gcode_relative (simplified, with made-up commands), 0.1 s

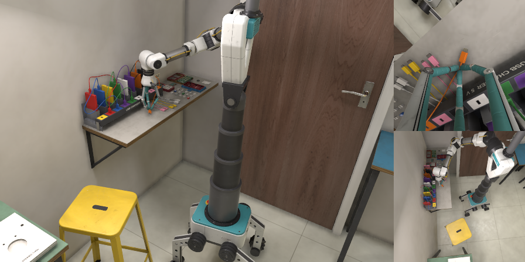R 528 -203 842, 0 0 -100, 97 23 0, 3, tips 0 -7 200, 6 5 200, -7 5 200. Base. Camera -279 1322 1737, 27 -81 -52, -94 -34 4

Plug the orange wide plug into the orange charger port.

G91 G1 X0.0 Y0.0 Z0.0 A0.0 B0.0 C0.0 S0.0
